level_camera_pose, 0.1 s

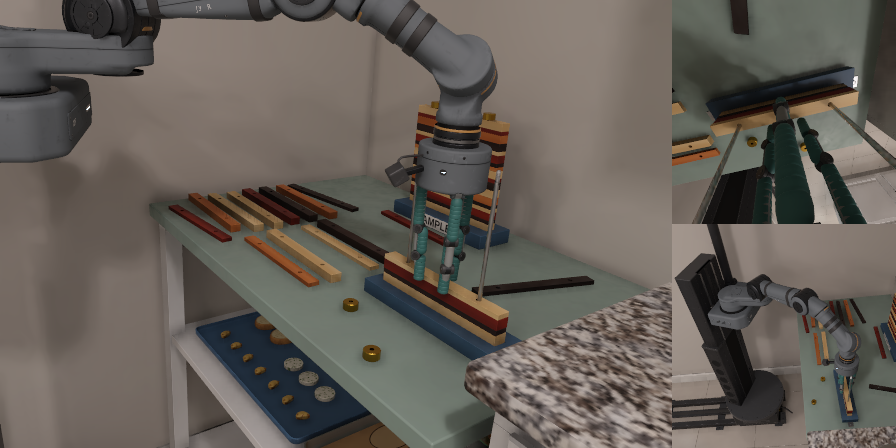R 173 363 810, -1 100 -1, 90 0 -43, 44. Base. Camera 442, 2 34 94, 100 -5 0
R543591453499600499590500457044 B500500500

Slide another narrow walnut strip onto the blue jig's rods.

R544583453500600499590500457044
